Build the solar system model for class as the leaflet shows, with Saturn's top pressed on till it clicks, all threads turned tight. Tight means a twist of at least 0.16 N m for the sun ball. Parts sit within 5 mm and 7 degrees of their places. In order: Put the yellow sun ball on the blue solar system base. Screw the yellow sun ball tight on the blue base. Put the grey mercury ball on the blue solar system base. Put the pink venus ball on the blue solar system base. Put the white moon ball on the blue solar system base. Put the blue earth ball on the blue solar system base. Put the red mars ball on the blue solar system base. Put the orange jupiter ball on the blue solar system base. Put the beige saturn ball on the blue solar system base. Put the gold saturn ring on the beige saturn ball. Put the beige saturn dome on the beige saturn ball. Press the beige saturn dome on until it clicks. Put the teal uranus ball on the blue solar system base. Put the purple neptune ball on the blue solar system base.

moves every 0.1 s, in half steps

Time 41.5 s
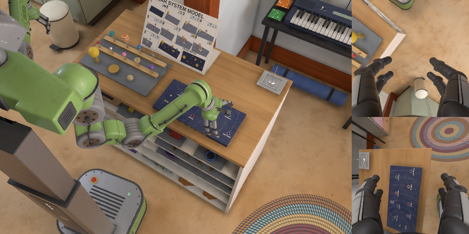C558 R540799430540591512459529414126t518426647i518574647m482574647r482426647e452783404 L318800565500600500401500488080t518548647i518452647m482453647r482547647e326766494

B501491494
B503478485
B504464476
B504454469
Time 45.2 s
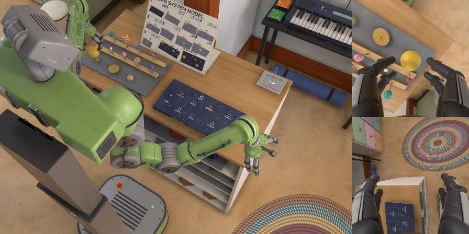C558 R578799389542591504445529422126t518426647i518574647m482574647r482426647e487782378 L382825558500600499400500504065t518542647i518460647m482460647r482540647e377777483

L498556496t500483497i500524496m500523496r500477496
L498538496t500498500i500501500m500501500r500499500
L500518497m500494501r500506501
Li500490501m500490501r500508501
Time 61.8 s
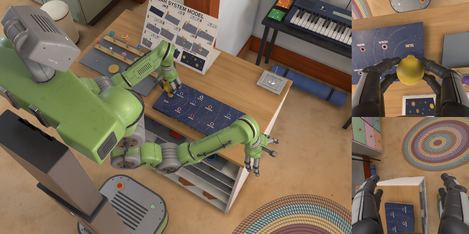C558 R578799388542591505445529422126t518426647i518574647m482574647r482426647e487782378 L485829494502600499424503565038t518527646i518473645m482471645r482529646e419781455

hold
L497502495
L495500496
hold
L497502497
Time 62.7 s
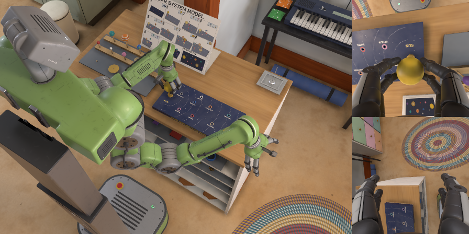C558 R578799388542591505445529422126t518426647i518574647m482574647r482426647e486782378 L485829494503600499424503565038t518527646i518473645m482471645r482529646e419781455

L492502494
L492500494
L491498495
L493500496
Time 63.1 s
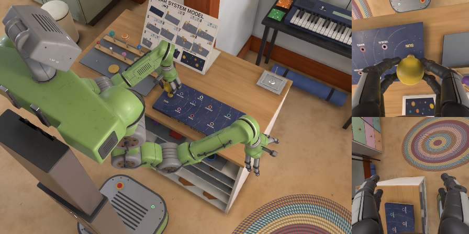C558 R578799389541591504445529422126t518426647i518574647m482574647r482426647e486782378 L484829494503600499424503565038t518527646i518473645m482471646r482529646e418781454

L496502499
L496504499
L496506499
hold
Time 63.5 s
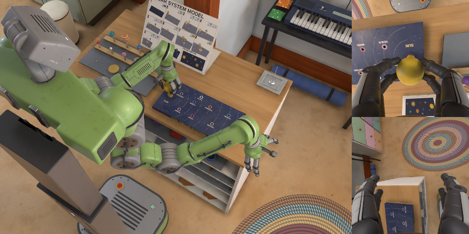C558 R578799388542591505445529422126t518426647i518574647m482574647r482426647e486782378 L484829494503600499424503565038t518527646i518472645m482471645r482529646e418781454

L496506499
hold
hold
hold
L496504499
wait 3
L496502499
L493500499
Li501514498m501517496r501484496
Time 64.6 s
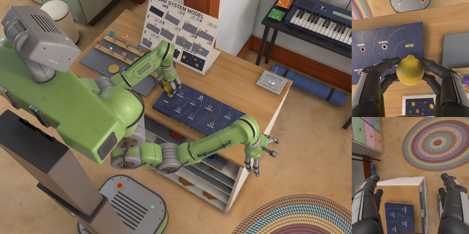C558 R578799388541591505445529422126t518426647i518574647m482574647r482426647e486782378 L484829494503600499424503565038t518526646i518472645m482470645r482529646e418781455

L494500500
L494502500
hold
L497504500
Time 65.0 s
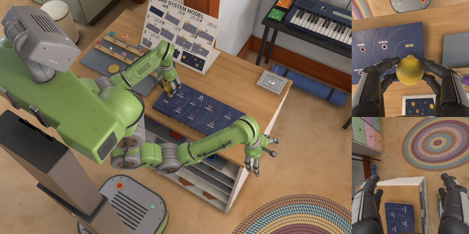C558 R578799388542591505445529422126t518426647i518574647m482574647r482426647e486782378 L484829494503600499424503565038t518526646i518472646m482470646r482528646e418781455

Li501515496m501518495
L493502502
L494500500
L496502502
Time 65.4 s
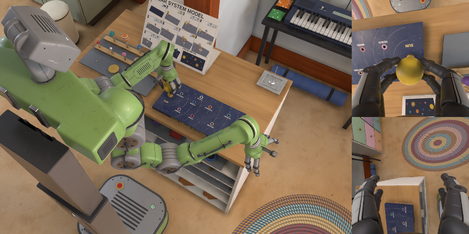C558 R578799388541591505445529422126t518426647i518574647m482574647r482426647e486782378 L484829494503600498424503565038t518526646i518472646m482470646r482528646e418781455

L497502500
L496504499
hold
L496502502
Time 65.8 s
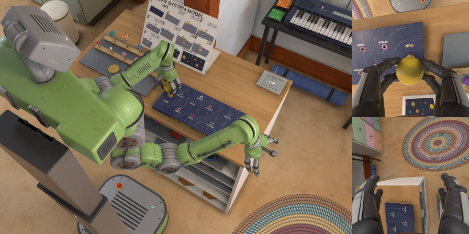C558 R578799388542591505445529422126t518426647i518574647m482574647r482426647e486782378 L484829494503600499424503565038t518526646i518472646m482470646r482528646e418781455

L495500503
L496500502
L496502502
L497502500
L497504500
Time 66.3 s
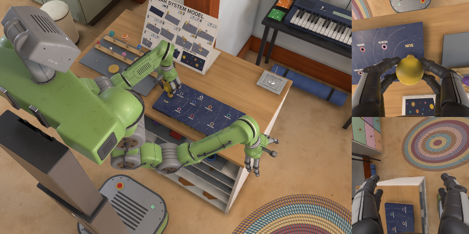C558 R578799388542591505445529422126t518426647i518574647m482574647r482426647e486782378 L484829494503600498424503565038t518526646i518472646m482470646r482528646e418781455

hold
L496504502
L497502503
hold
L497502500
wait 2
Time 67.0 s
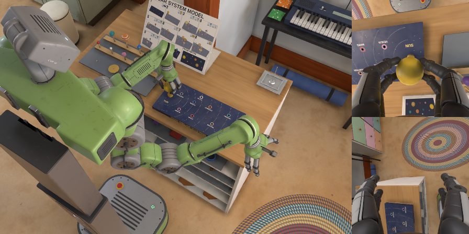C558 R578799388542591505445529422126t518426647i518574647m482574647r482426647e487782378 L484829494503600498424503565038t518526646i518472646m482470646r482528646e418781455

hold
L497498503
L500498506
L499498507
L501496508
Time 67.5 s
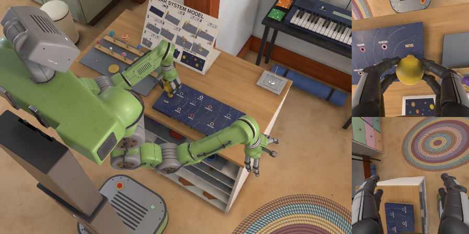C558 R578799388542591505445529422126t518426647i518574647m482574647r482426647e487782378 L484829494502600498424503565038t519526646i518472646m482470646r482528646e419781455

L499496504
L497498500
L498500499
L497502500
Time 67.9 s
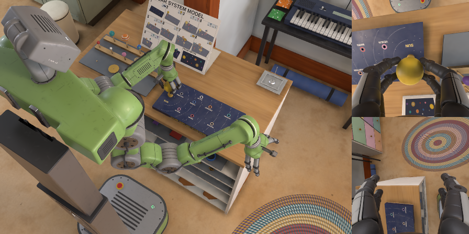C558 R578799389542591505445529422126t518426647i518574647m482574647r482426647e487782378 L484829494502600498424503565038t519526646i518472646m482470646r482528646e419781455

L497502500
hold
L502500501
L503500503
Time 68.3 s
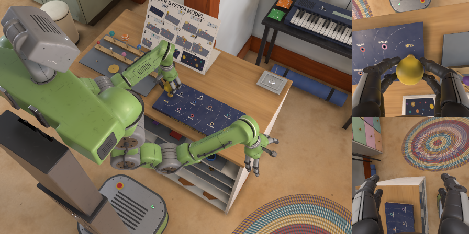C558 R578799388542591505445529422126t518426647i518574647m482574647r482426647e487782378 L485829494502600498424503565038t519526646i518472646m482470645r482528646e419781455

L503498503
L504496501
L501496498
L498498499
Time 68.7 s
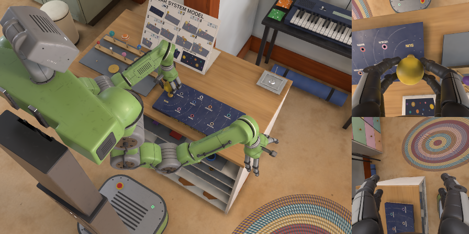C558 R578799388542591505445529422126t518426647i518574647m482574647r482426647e487782378 L485829494502600498424503565038t519527646i518472646m482471645r482529646e419780455

L498500499
hold
L498502499
L501502498
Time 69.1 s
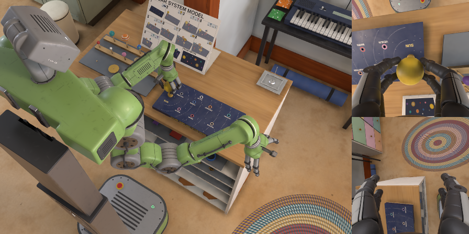C558 R578799388542591505445529422126t518426647i518574647m482574647r482426647e487782378 L485829494502600499424503565038t519526646i518473646m482471645r482529646e419781455

L501498498
L500498497
L497500497
L497502497
hold
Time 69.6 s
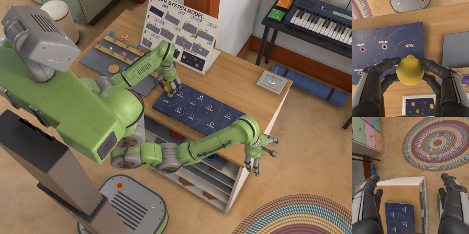C558 R578799389542591505445529422126t518426647i518574647m482574647r482426647e487782378 L485829494502600499424503565038t519527646i518473646m482471645r482529646e419781455

L497504497
L498502496
L500500494
L501500493
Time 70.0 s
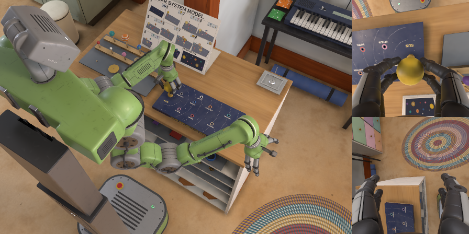C558 R578799388542591505445529422126t518426647i518574647m482574647r482426647e486782378 L485829494502600499424503565038t519527646i518473646m482471645r482529646e419781455

L501498493
L497496495
L495498496
L495502496
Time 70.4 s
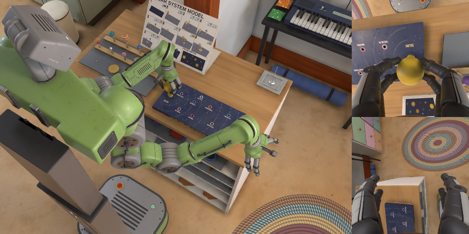C558 R578799389541591504445529422126t518426647i518574647m482574647r482426647e487782378 L485829494502600499424503565038t518527646i518473646m482471645r482529646e419781454

hold
L495504496
hold
L495504493
L495502493
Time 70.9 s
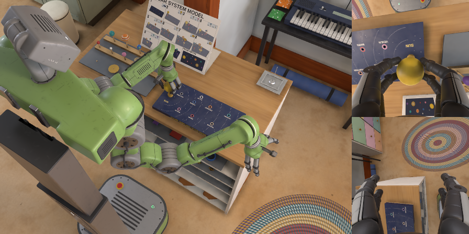C558 R578799388542591505445529422126t518426647i518574647m482574647r482426647e486782378 L485829494503600499424503565037t518527646i518473646m482471645r482529646e418781454

L495502496
L497502497
L497504497i501514496m501516496r501483496
hold
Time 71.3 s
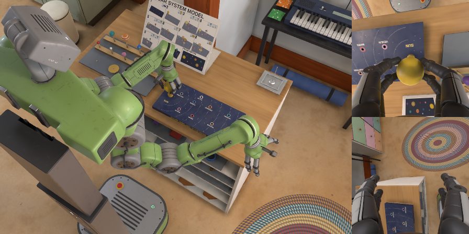C558 R578799388542591505445529422126t518426647i518574647m482574647r482426647e486782378 L485829494503600499424503565038t518527646i518473646m482471645r482529646e419781455

hold
hold
L496504499500544500500
L496504499500588500500
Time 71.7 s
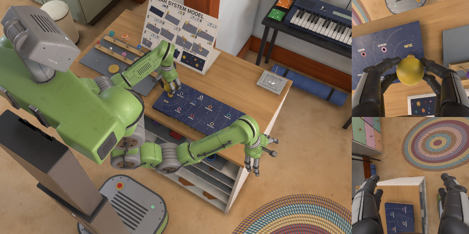C558 R578799388542591505445529422126t518426647i518574647m482574647r482426647e486782378 L485829494502600499431503572038t518527646i518473646m482471645r482529646e419781455

L496504499500608500500
L496504499498610499500
L496504499498610499500
L498504499500610500500
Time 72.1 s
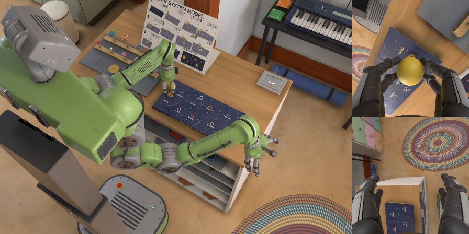C558 R578799388542591505445529422126t518426647i518574647m482574647r482426647e486782378 L484829495501600497511503599037t518527646i518473646m482471645r482529646e419779455

L498504499500610500500
L497504497500610500500
L497504497500610500500
L497504497500610500500
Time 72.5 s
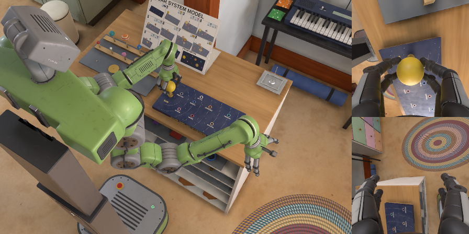C558 R578799388542591505445529422126t518426647i518574647m482574647r482426647e486782378 L485829495499600498578503563038t518527646i518473646m482471645r482529646e420777456

L497504497500610500500
L498504496500610500500
L498504496500610500500
L498504496500610500500
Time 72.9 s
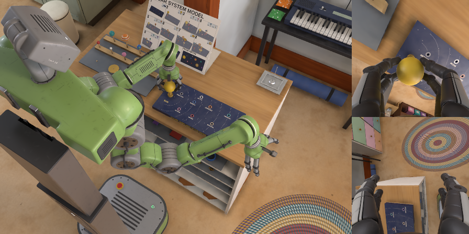C558 R578799388542591505445529422126t518426647i518574647m482574647r482426647e486782378 L485829495498600500599502490038t518527646i518473646m482471645r482529646e421775455

L498504496500610500500
L497504495500610500500
L497504495500610500500
L497504495500610500500
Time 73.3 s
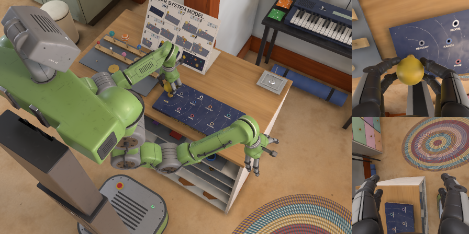C558 R578799388542591505445529422126t518426647i518574647m482574647r482426647e486782378 L485829495498600502564503423038t518526646i518473646m482471645r482529646e420774454

L497504495500610500500
L495504496500604500500
L495504496500566500500
L495504496500526500500
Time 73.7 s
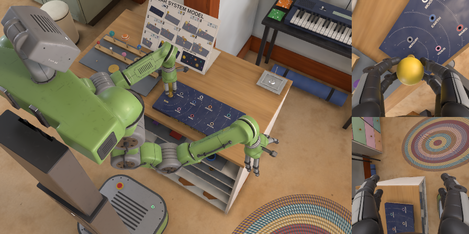C558 R578799388542591505445529422126t518426647i518574647m482574647r482426647e486782378 L485829494500600503511503401038t518526646i518473646m482471645r482528646e419773453

hold
L497504497499502502500
hold
hold
L497498500
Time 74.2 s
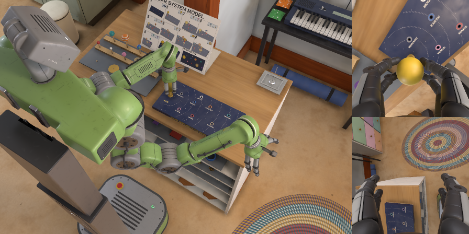C558 R578799388542591505445529422126t518426647i518574647m482574647r482426647e486782378 L485829494499600502510503400038t518526646i518472646m482470645r482528646e419772454

hold
hold
hold
L497502497t500491498i501513497m501514497r501486496
L495504496t500496499i500505499m500506499r500494499
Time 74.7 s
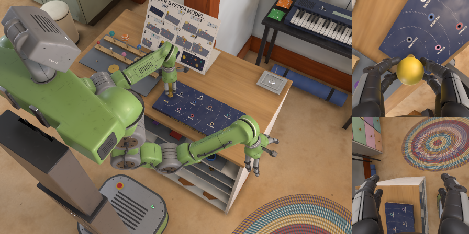C558 R578799388542591505445529422126t518426647i518574647m482574647r482426647e486782378 L485829494499600502510502400038t519526646i518473646m482470645r482529646e419772454

L494500498497500497500t500501500i500499500m500499500r500501500
L494496498494492498500
L493496499496454499500t500502500i500499500m500499500r500502500
L494496498498414499500t500502500i500499500m500499500r500502500
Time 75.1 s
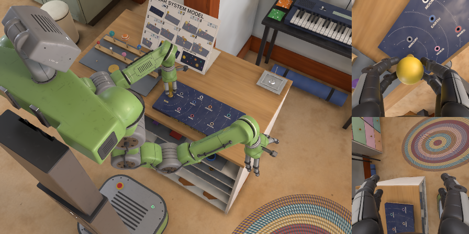C558 R578799389541591504445529422126t518426647i518574647m482574647r482426647e486782378 L485829494500600500522500402043t519529647i518470646m482468646r482530646e419773454

L494498498500392500500t500505500i500497500m500496500r500505500
L496498499500388500500t500507500i500495500m500495500
L498498499500386500500t499507500i500495500m500496501
L498498499500386500500t500503500i500497500m500499501
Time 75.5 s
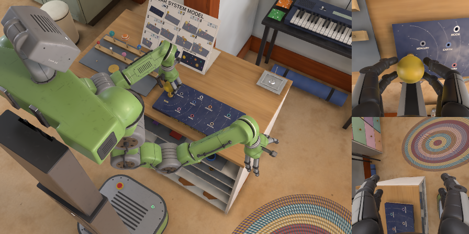C558 R578799388542591505445529422126t518426647i518574647m482574647r482426647e486782378 L485829494500600500585500447054t519536647i518465646m482464646r482534646e419775454

L498500499500386500500
L497498500500388500500t500499500
L496498499500388500500
L496498499500386500500
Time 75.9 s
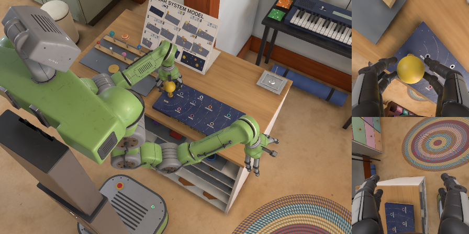C558 R578799388542591505445529422126t518426647i518574647m482574647r482426647e486782378 L485829494500600500597500526056t518536647i518464646m482464647r482535646e419777454

L498498499500386500500
L498498499500388500500
L497500500500388500500
L497500500500386500500
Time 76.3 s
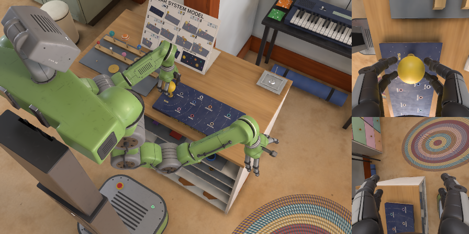C558 R578799388542591505445529422126t518426647i518574647m482574647r482426647e486782378 L485829494500600500547500588055t518536647i518464646m482464647r482535646e419778454

L497498500500386500500
L497498497500386500500
L497498497500388500500
L497498500500388500500
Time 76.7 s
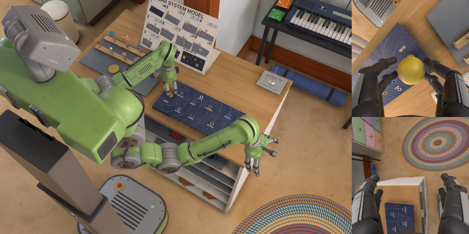C558 R578799388542591505445529422126t518426647i518574647m482574647r482426647e486782378 L485829494500600500468500595055t518536647i518464646m482464647r482535646e419779454

L497498500500388500500
L496500499500386500500
L498498499500386500500
L498498499498386499500
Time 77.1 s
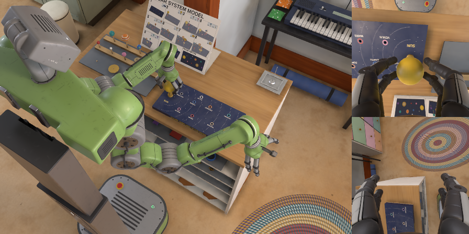C558 R578799388542591505445529422126t518426647i518574647m482574647r482426647e486782378 L485829494500600500414500550055t518536647i518464646m482464647r482535646e420780454

L497498500498388499500
L496498499500388500500
L496498499500386500500
L497498500500386500500
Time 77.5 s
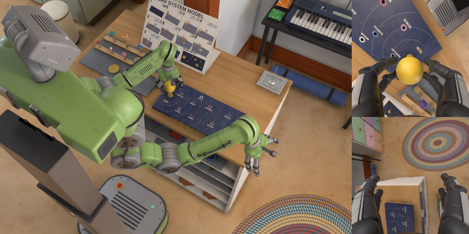C558 R578799388542591505445529422126t518426647i518574647m482574647r482426647e486782378 L485829494500600500404500472055t518536647i518464646m482464647r482535646e420781455

L497500500500388500500
L497500500500396500500
L497498497501432498500
hold
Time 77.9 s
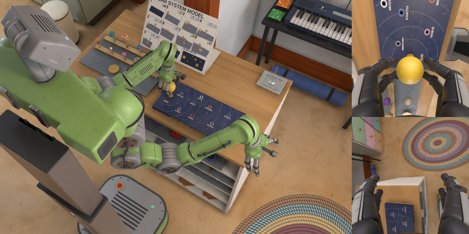C558 R578799388542591505445529422126t518426647i518574647m482574647r482426647e486782378 L485829494500600500453500412055t518536647i518464646m482464647r482535646e420781455

L496498499500496500500
L497498500
hold
hold
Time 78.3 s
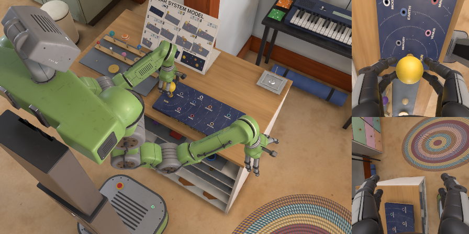C558 R578799388542591505445529422126t518426647i518574647m482574647r482426647e486782378 L485829494500600500454500411055t518536647i518464646m482464647r482535646e420781455

hold
Lt500495500i500505500m500505500r500496500
hold
Lt500495500m500505500r500495500
Lt500495500i500504500m500505500r500496500
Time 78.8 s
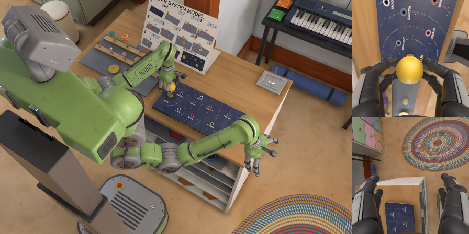C558 R578799388542591505445529422126t518426647i518574647m482574647r482426647e486782378 L485829494500600500454500411047t518531647i518468646m482468647r482531646e420781455

Lt500495500i500501500m500501500r500496500
Lt500495500i500499500m500499500r500496500
Lt500498499i500502500m500503499r500498500
Lt500495499i500509499m500511498r500493499
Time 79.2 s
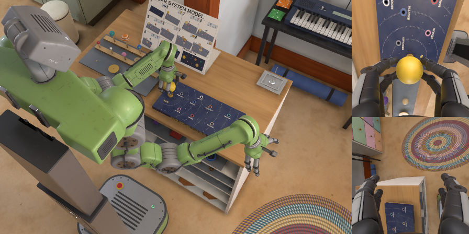C558 R578799388542591505445529422126t518426647i518574647m482574647r482426647e486782378 L485829494500600500454500411044t518528647i518468646m482468647r482529646e420781455

Lt500492498i500516497m500517496r500488497
Lt500490497i500517496m500518495r500486496
Lt500490497i500515496m500516496
hold
hold
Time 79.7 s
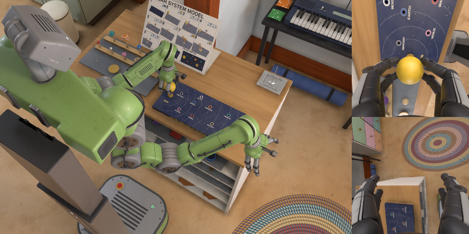C558 R578799389542591504445529422126t518426647i518574647m482574647r482426647e486782378 L485829494500600500454500411040t519527646i518471646m482471646r482528646e420781455

L497498497500544500500
L497498497500590500500
L497498497500612500500
L497498497500612500500
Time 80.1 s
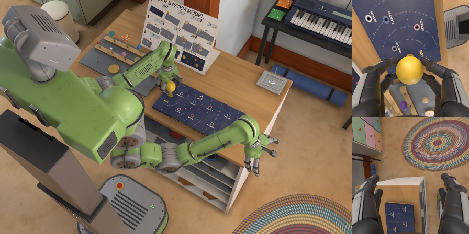C558 R578799389542591505445529422126t518426647i518574647m482574647r482426647e486782378 L485829494500600500417500445040t519527646i518471646m482471646r482528646e420781455

L497498497500612500500
L497498497500614500500
L497498497500612500500
L497498497500612500500
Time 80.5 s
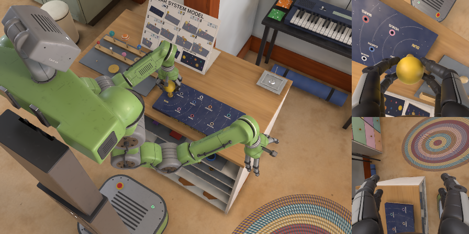C558 R578799389542591504445529422126t518426647i518574647m482574647r482426647e486782378 L485829494500600500401500512040t519527646i518471646m482471646r482528646e420780455

L497498497500612500500
L497498497500614500500
L497498497500614500500
L497498497500612500500
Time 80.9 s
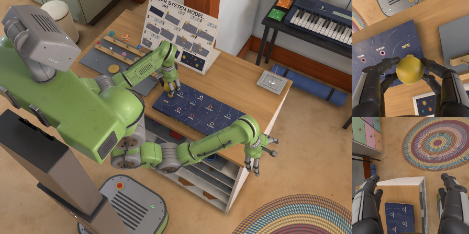C558 R578799389542591504445529422126t518426647i518574647m482574647r482426647e486782378 L485829495500600500449500586040t519528646i518471646m482471646r482528646e419779454

L497498497500612500500
L497498497500612500500
L495498496500612500500
L495498496500614500500
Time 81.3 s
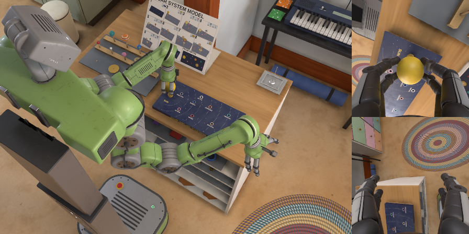C558 R578799388542591505445529422126t518426647i518574647m482574647r482426647e486782378 L485829494500600500527500596040t519528646i518472646m482472646r482528646e419778454

L497498497500614500500
L497498497500614500500
L495498496500612500500
L497498497500612500500
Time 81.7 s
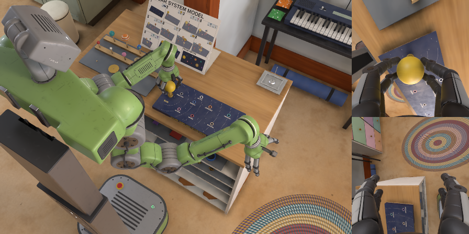C558 R578799388542591505445529422126t518426647i518574647m482574647r482426647e486782378 L485829494500600500589500546040t519528646i518472646m482472646r482529646e419777454

L497498497500612500500
L495498496500612500500
L497498497500612500500e500496500
L497498497500614500500i500513497m500513497r500485496
